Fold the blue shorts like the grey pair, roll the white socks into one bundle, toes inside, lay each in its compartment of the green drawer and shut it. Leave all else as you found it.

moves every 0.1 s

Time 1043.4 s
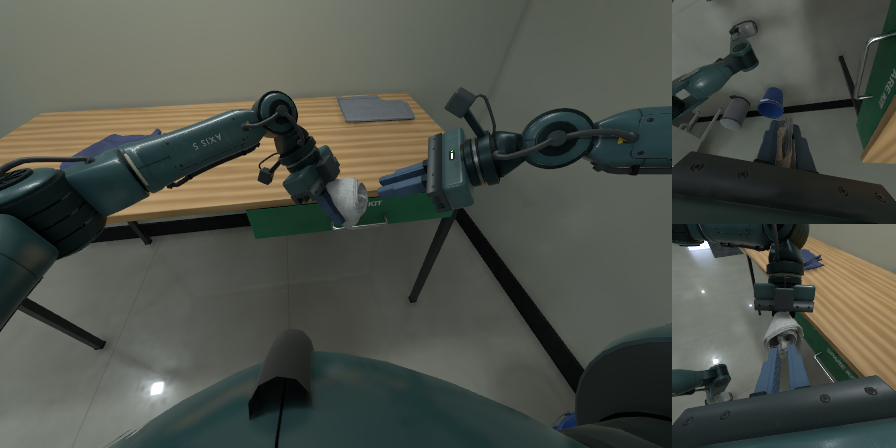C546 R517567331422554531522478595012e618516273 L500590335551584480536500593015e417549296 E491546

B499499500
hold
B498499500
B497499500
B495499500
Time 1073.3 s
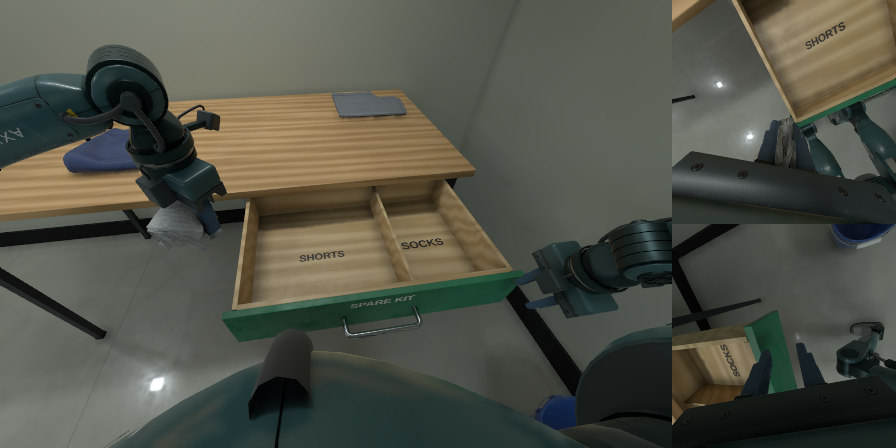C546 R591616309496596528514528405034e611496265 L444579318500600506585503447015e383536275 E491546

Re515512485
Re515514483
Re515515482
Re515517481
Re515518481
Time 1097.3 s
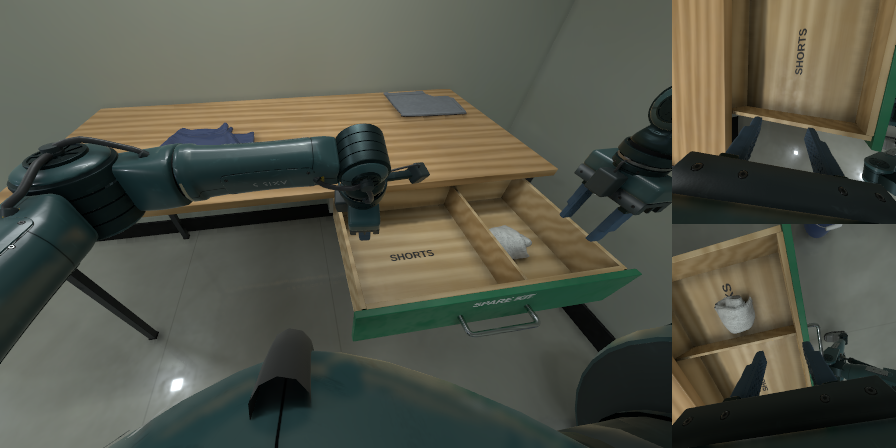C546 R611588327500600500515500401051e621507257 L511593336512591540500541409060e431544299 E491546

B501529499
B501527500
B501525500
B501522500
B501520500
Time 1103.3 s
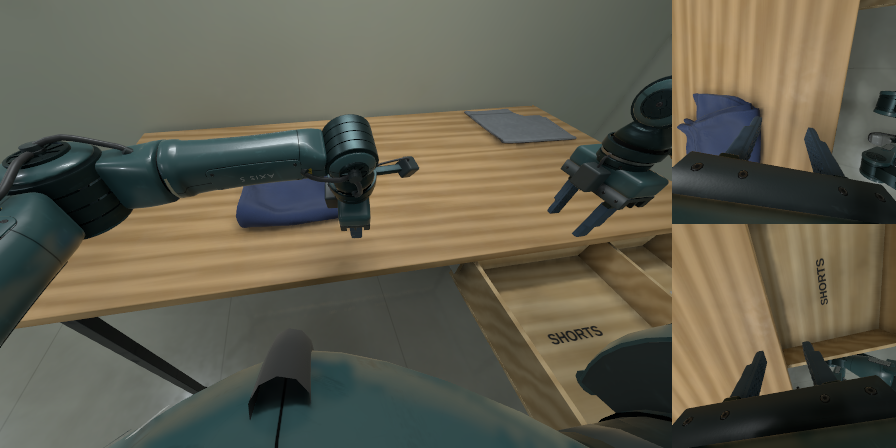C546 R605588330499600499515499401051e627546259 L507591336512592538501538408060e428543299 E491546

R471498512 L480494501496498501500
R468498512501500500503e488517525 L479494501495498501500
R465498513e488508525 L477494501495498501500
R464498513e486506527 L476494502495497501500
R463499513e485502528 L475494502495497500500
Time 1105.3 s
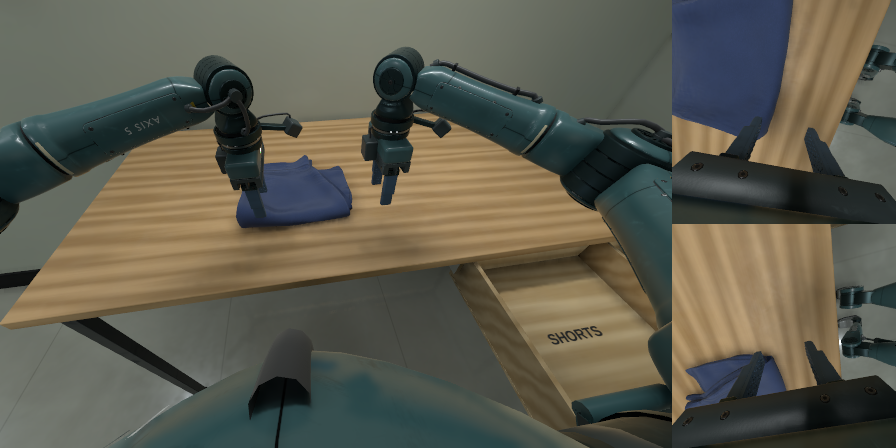C546 R518586350500600500516500401057e583545311 L459586342501600505515505401060e403540291 E491546

R463500504 L483500504496499501500
R468500503 L486500503497499501500
R474500503 L489500503498499501500
R480500502 L491500502
R489500501 L495500501499500500500
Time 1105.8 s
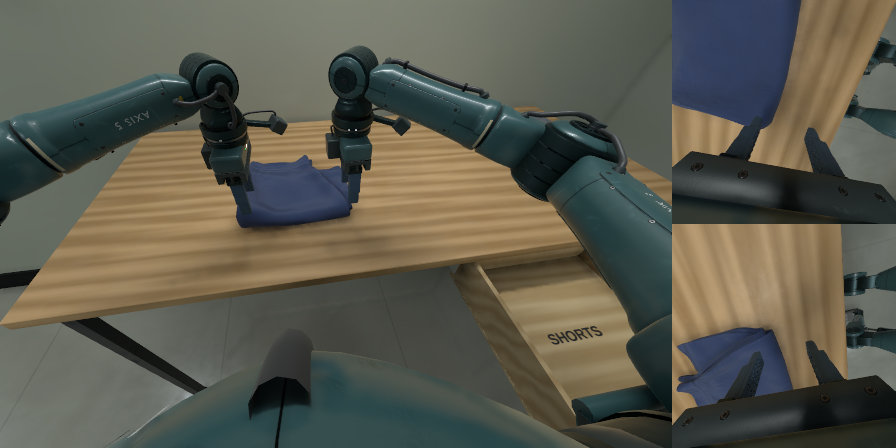C546 R503586351500600499516499401060e568545315 L452586343500600501516501401060e401540290 E491546

hold
hold
hold
R500500500
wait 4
R497505503 L499504504
R493510507500500500503 L497509508500500500503
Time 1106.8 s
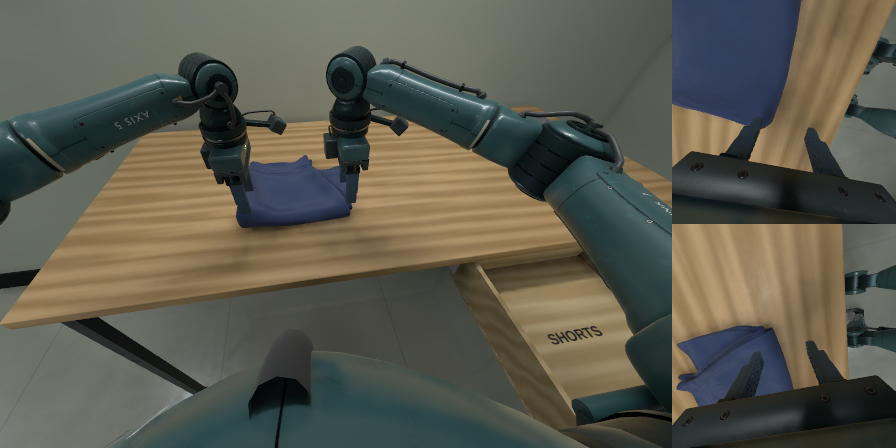C546 R502587352500600500516500401060e567545315 L452586344500600500516500401060e402540290 E491546

R489513511 L495513511
R487514513 L495515513
R487516513 L496516513
R488517512 L496517513
R491516510 L496516510
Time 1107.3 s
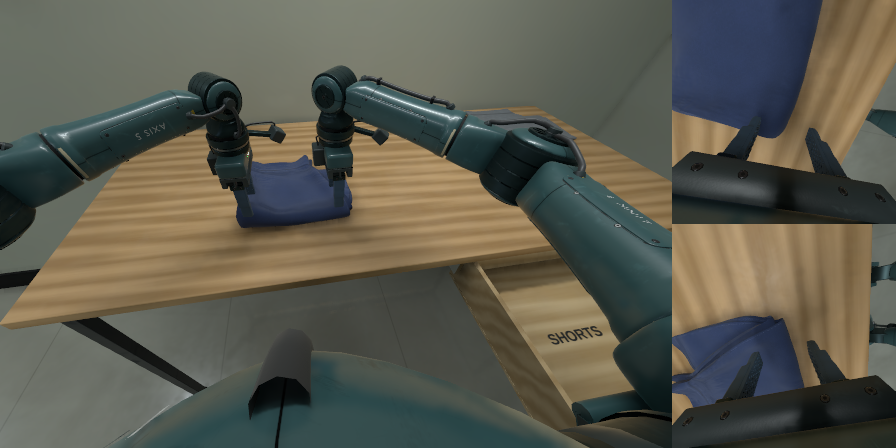C546 R496595358500600499516499401063e558548316 L450594351500600500516500401063e405543291 E491546

R494515507 L497515507
R497513504 L499514504
R498512502 L500513502
R500513501 L500513501
R500513501 L500513501
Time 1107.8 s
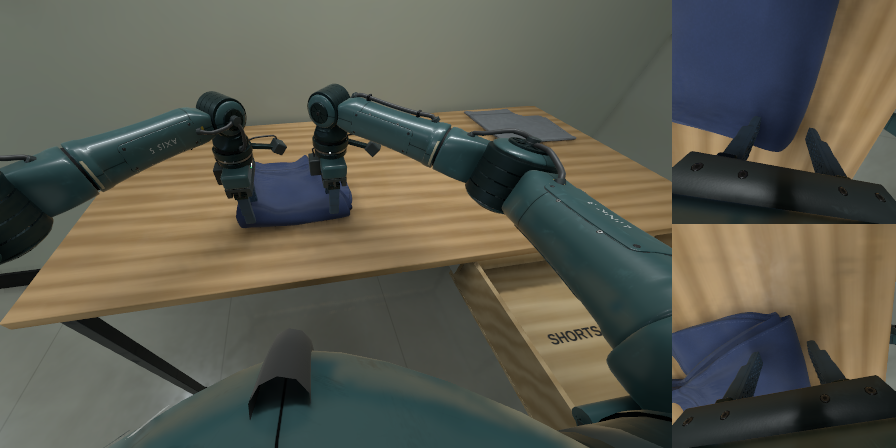C546 R494602360500600500516500401063e555551316 L449602353500600500516500401063e406547292 E491546

R500512501 L500512500
R500511500e500502500 L499511500
R500511500 L499511500
R500509501 L500510501
R500508500 L500508500
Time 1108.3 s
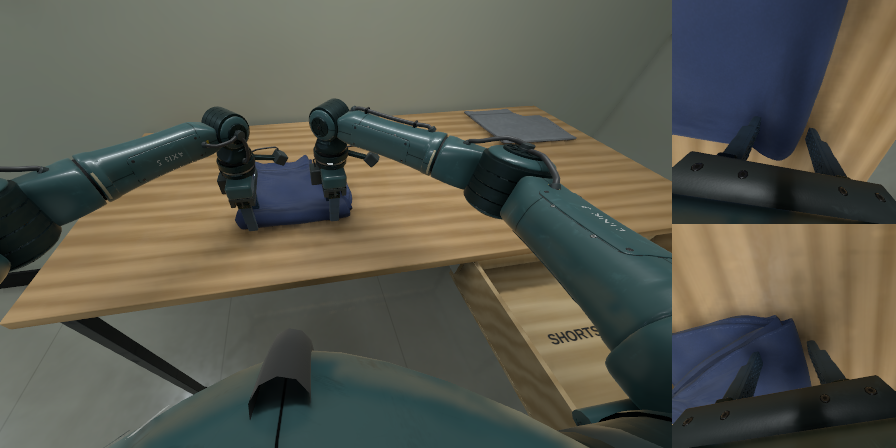C546 R494608361500600500516500401063e555553316 L449608353500600500516500401063e406549292 E491546

R500506500 L500506500
hold
hold
hold
hold
R500502500500500500495 L500502500499500500495
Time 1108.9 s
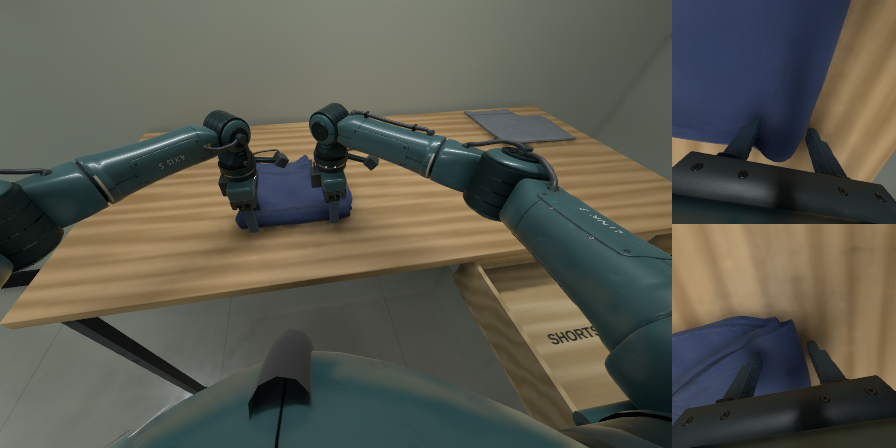C546 R494609361500600500516500401063e555554316 L449609353500600501516501401063e406550292 E491546

R500503500500500500488 L500503500499500500488
hold
R500503500
R500503500499500500493 L500502499499500500493
hold
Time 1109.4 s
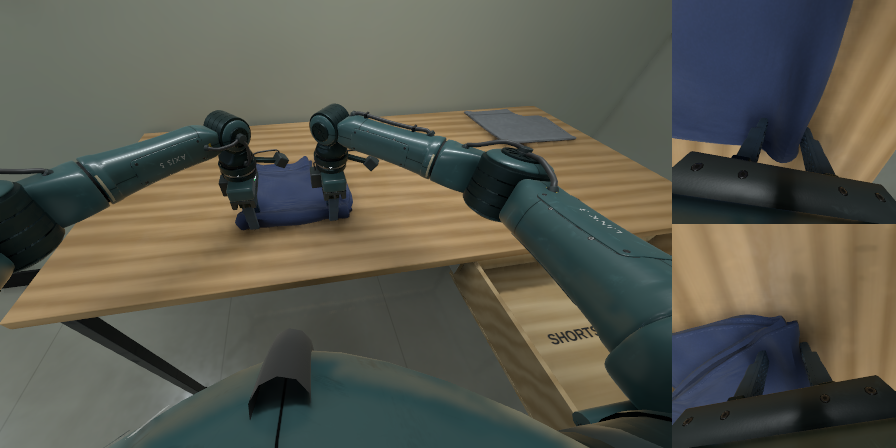C546 R494610361500600501516501401045e555554315 L449609353500600501516501401045e407550292 E491546

hold
hold
R500503499499500500494 L500502499499500500494
hold
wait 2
R500503499499500500493 L500503500500500500493
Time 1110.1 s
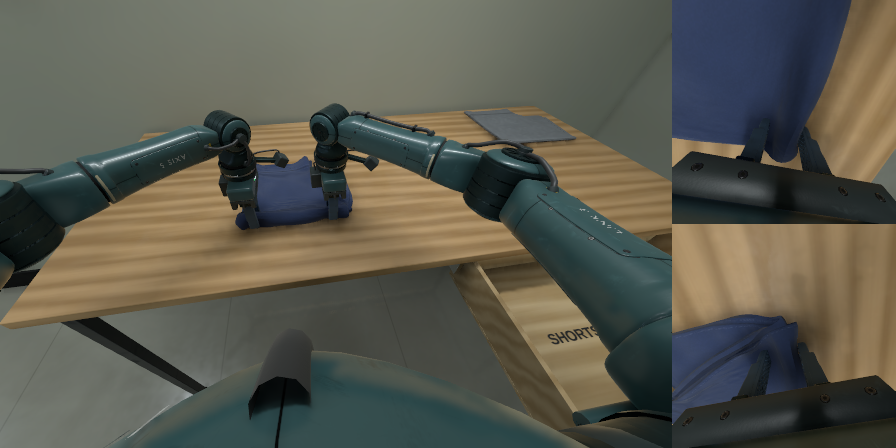C546 R494610361500600500516500401039e555554316 L449609353500600500516500401039e407550292 E491546

hold
hold
hold
R501503499500500499493 L499503499499500500492
hold
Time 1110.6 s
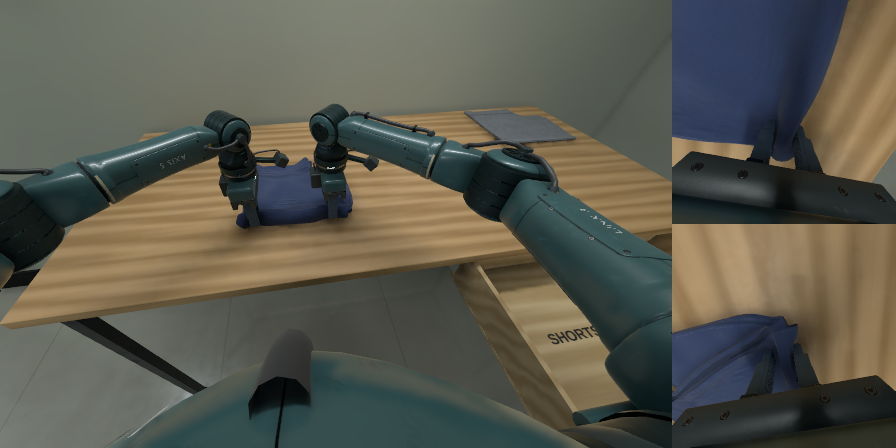C546 R494610361500600501516501401026e555554316 L449609353500600500516500401026e407550292 E491546

R501503500499500500500 L499503500
hold
hold
hold
R500503500500500499493 L499503500500500500494
hold
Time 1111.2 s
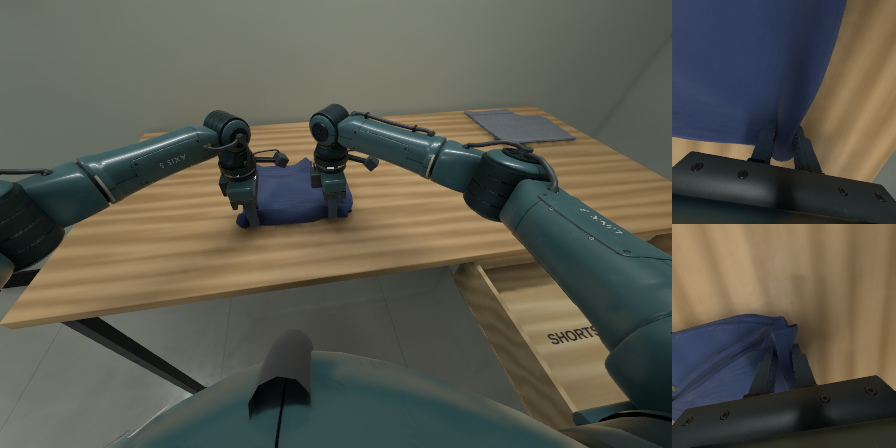C546 R494610361500600501516501401020e555554316 L449609353500600501516501401020e407550292 E491546

hold
R501503501499500500500
R501503501499500500493 L499503499499500501492
hold
hold
hold
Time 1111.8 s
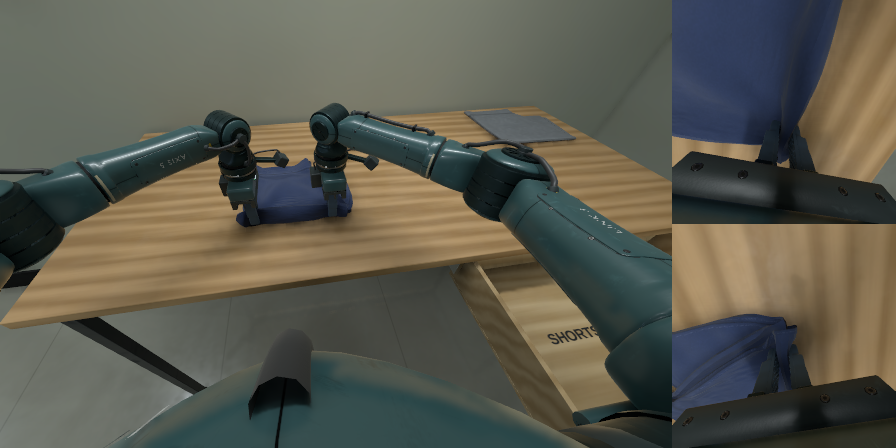C546 R494609361500600500516500401015e555554316 L449609353500600501516501401014e407550292 E491546

R500504500500500500493 L499503500499500500494
hold
R501506501
hold
R501506501500501499494 L500504500499500500495
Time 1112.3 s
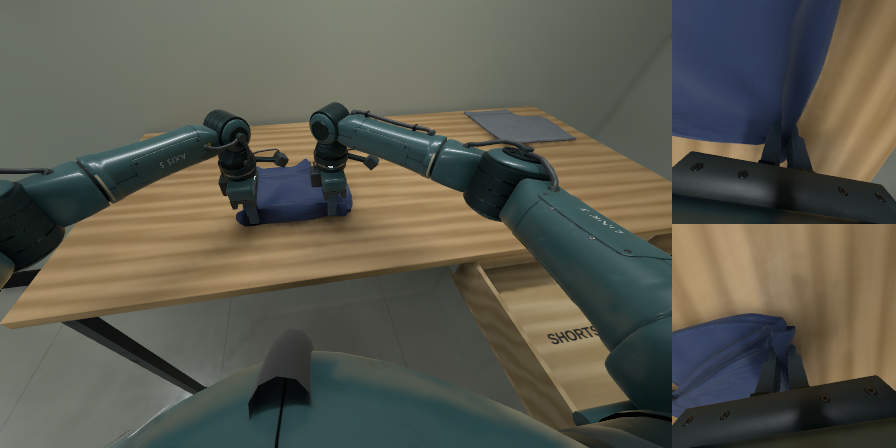C545 R494609361499600500516500401010e555554316 L449609353500600500516500401008e407550292 E491546

L500504500500500500495
R501507500499500500495
R501507500499500500495
hold
R502508500
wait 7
R502502501 L499498500
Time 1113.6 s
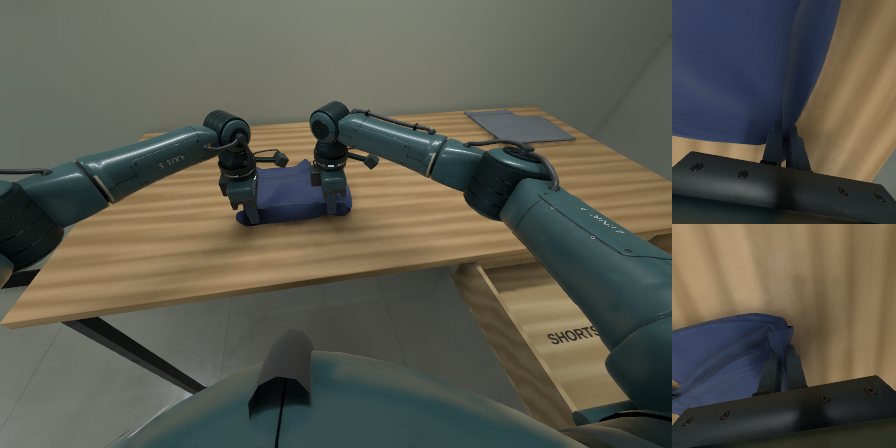C545 R494608361499600500516501401008e555554316 L449609353500600501516501401007e406550292 E491546

R502496501 L499492501
R501489501 L499486502
R501482501 L499480502
R500478502 L500477502
R500477503 L500478502
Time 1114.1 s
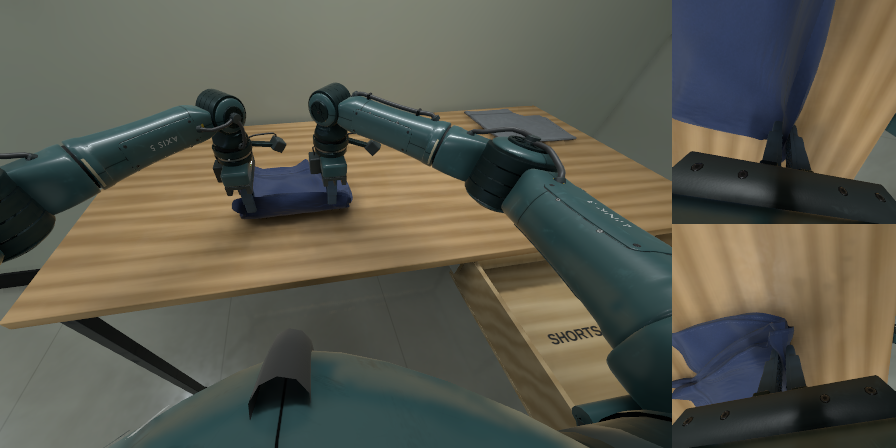C546 R494601361499600500516500401007e554550316 L449601354500600500516500401007e407546292 E491546

R500478503 L499479502
R500479502 L499480502
R500483501 L500483502
R500488501 L500488501
R500493501 L500493500
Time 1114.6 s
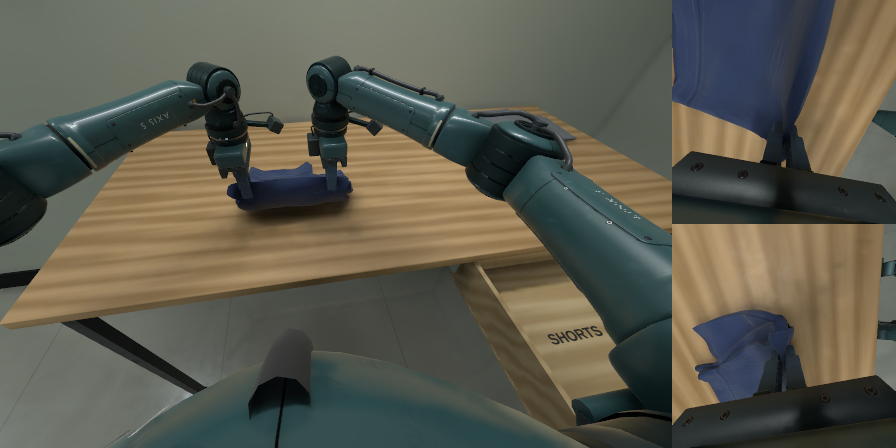C546 R494591363500600500516500401007e553546316 L448591355500600500516500401007e407541293 E491546

hold
hold
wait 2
R500495502502500500500 L499495503501500500500
R499488505503500500500 L499488506502500501500
R499483508504500501500 L499482508504500501500
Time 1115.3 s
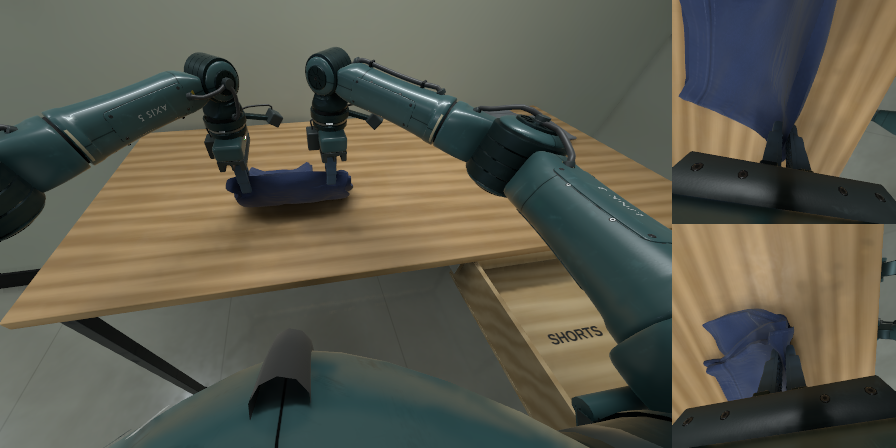C546 R494588364499600502516502401007e553544317 L448587356499600502516503401007e408540293 E491546

R499480509505500501500e500485501 L498480508505500501500
R499478510506500501500 L498478509506500501500
R499476510506500501500 L498476510506500501500
R498475510507500501500 L498475510506500501500
R498475510507500501500 L498476510506500501500
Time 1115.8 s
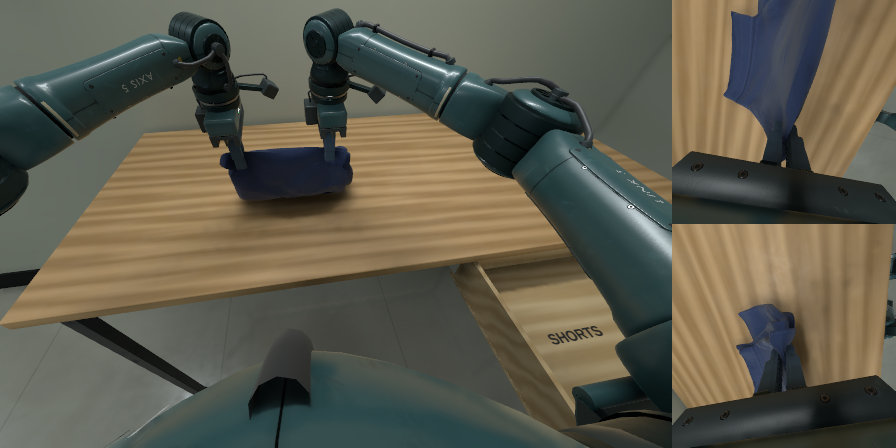C546 R493575369497599513516514402007e553537317 L447575362498599513516513402007e409534293 E491546

R499476509506500501500 L498476509506500501500
R500478507505500500500 L499477507506500501500
R499479506505500500500 L499479505506500501500
R499479505505500501500 L499479505505500501500
R499479504505500501500 L499478505505500501500
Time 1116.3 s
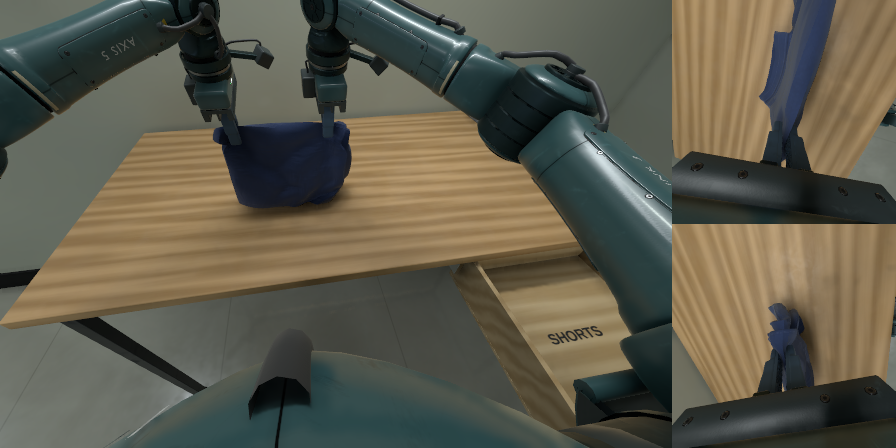C546 R492563373496597522516523404007e552531316 L447563365496597523516523404007e409528293 E491546

R500479504506500501500 L500478504505500501500
R500478504506500501500 L499478503505500501500
R500477504505500501500 L499478503505500501500
R500478504505500501500 L499478504505500501500
R500479504505500500500 L499479504505500501500
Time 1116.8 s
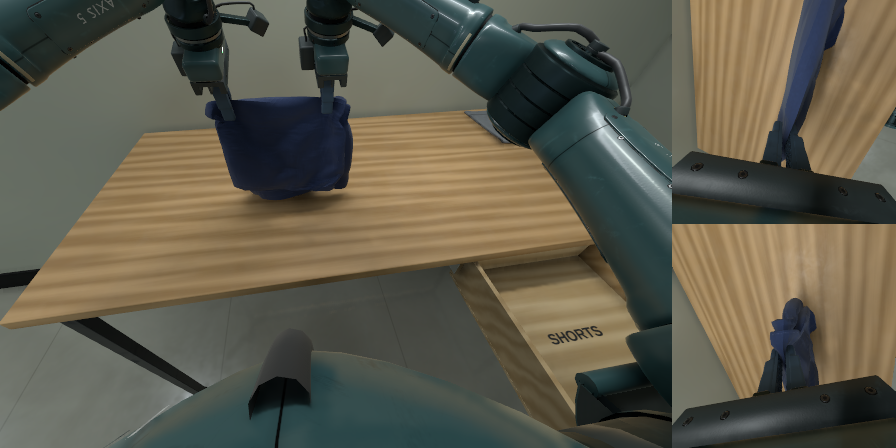C546 R492552375494595531515532406007e552526315 L446552367495595531515532406007e410523292 E491546

R500480503505500500500 L500479503505500501500
R499480502505500501500 L500480502505500501500
R500481502504500501500 L499482502505500500500
R500483503504500501500e500490498 L499483503504500500500
R499485503504500500500e500489497 L499485503503500501500
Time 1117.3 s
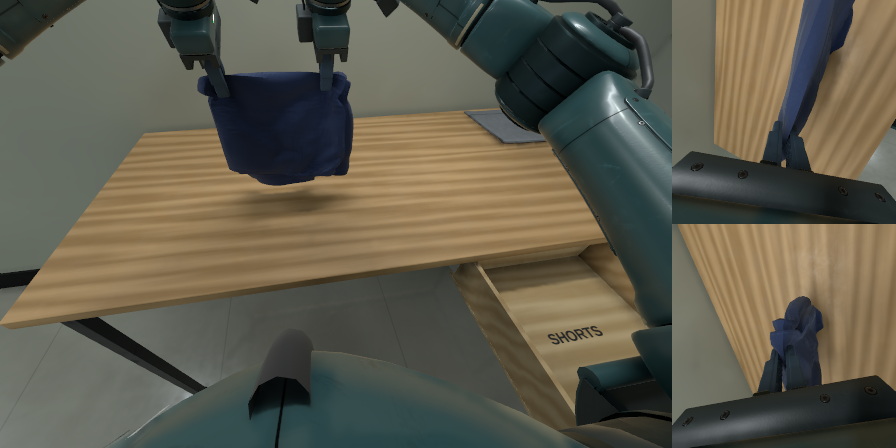C546 R492542377493592538515539409007e552521314 L446542369494592538515539409007e410518291 E491546

R500487502503500500500 L500486502503500501500
R500489501503500500500 L499489501503500501500
R500491501 L499491501503500500500
hold
L500498500
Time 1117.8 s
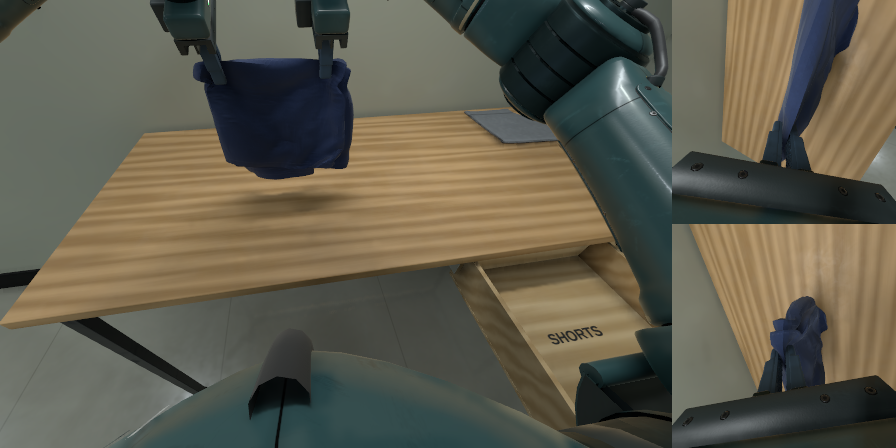C546 R492538377493591541515541410007e551518313 L446537370493591542514542410007e411516290 E491546

hold
hold
hold
hold
hold
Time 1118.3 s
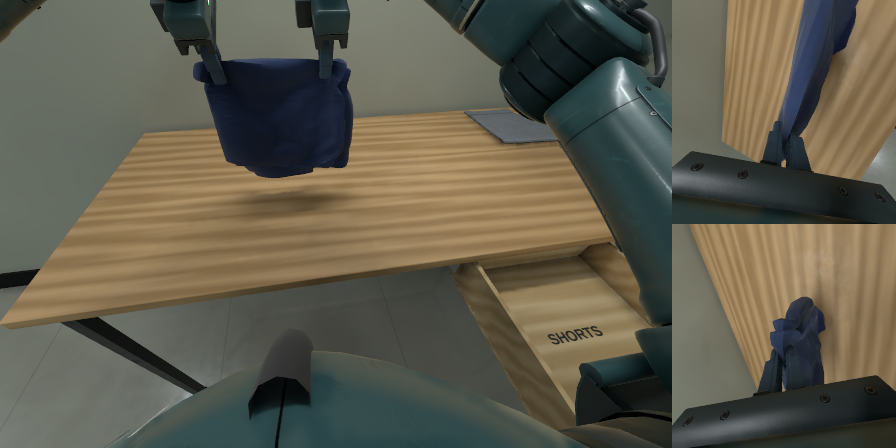C546 R492538377493591541515541410007e551518313 L446537370493591542515542410007e410516290 E491546

hold
hold
hold
hold
hold
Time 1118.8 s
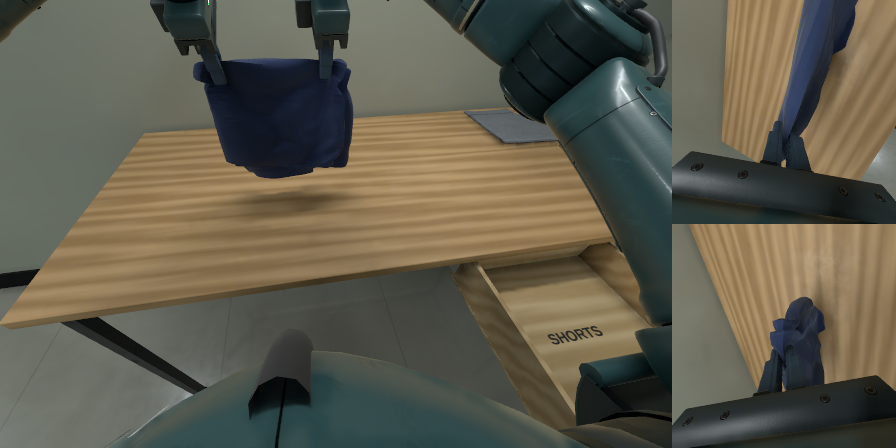C546 R492538377493591541515541410007e551518313 L446538370493591542514542410007e411516290 E491546

hold
hold
hold
hold
hold
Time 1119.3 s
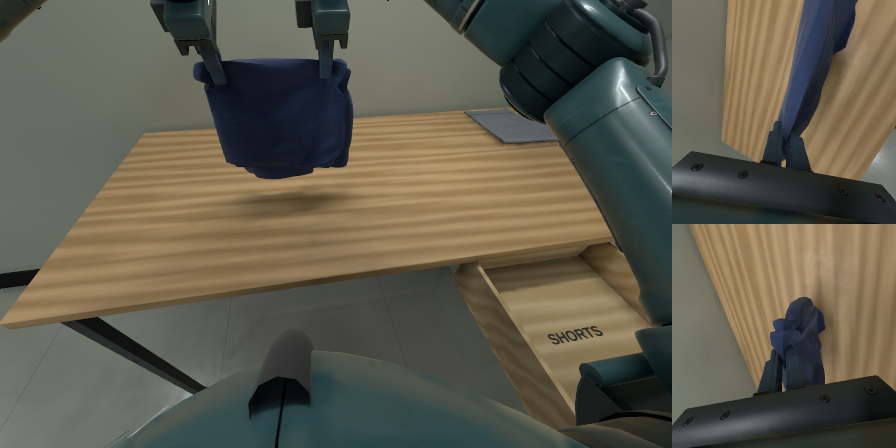C546 R492538377493591541515541410007e551518313 L446538370493591542514542410007e411516290 E491546

R500499500
hold
R500499500501500500500
hold
hold
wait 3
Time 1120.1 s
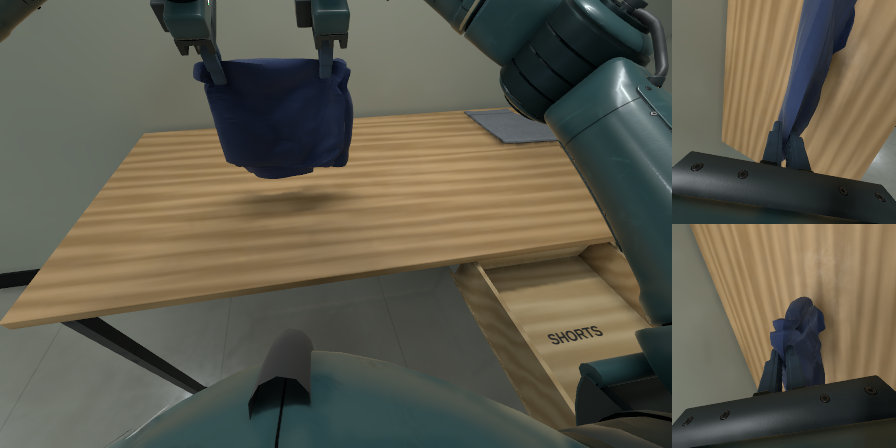C546 R492538377493591541515542410007e551518313 L446538370493591542514542410007e411516290 E491546

B497498500
B490493500
B481487501
B472481501
B465476501
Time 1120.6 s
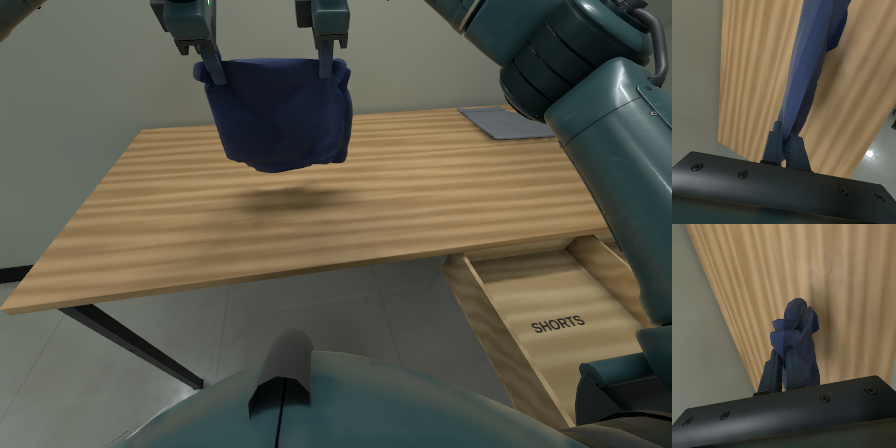C546 R492538377493591541515542410007e551518313 L446538370494591541515542410007e411516290 E491546

B458471501
B454468501
B450466501
B448464502
B448464502
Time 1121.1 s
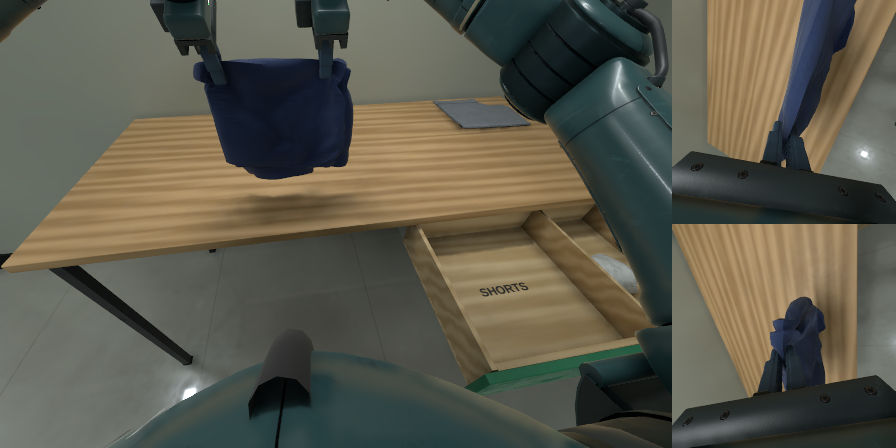C546 R492538377493591541515542410007e551518313 L446538370494591542514542410007e411516290 E491546

B450465501
B453468501
B458471501
B464475501
B471480501
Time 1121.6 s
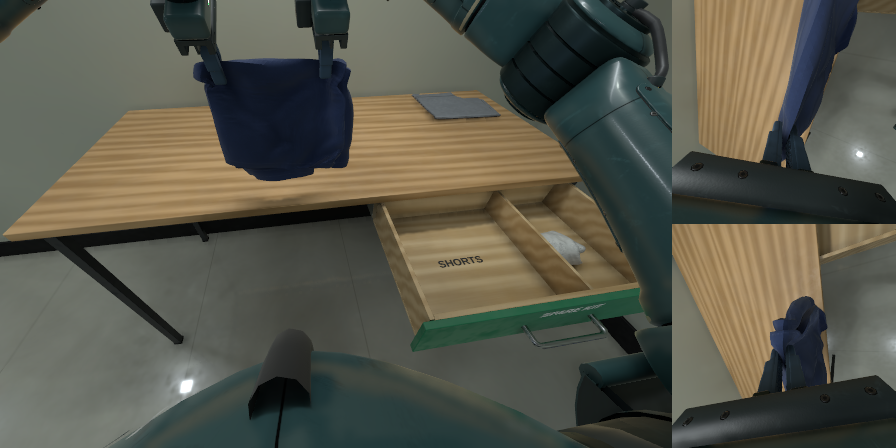C546 R492538377493591541515542410007e549518315 L446537370493591542514542411007e409516292 E491546

B479485501
B487491501
hold
B500498500
B501495500
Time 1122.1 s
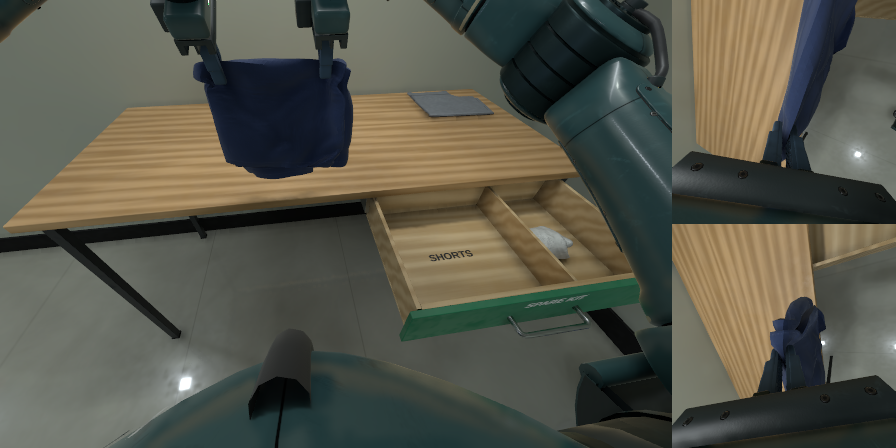C546 R492538377493591541515542410007e551518314 L446538370494591542515542410007e411516290 E491546

B500491500
B499487500
B499484500
B500481500
B500478500
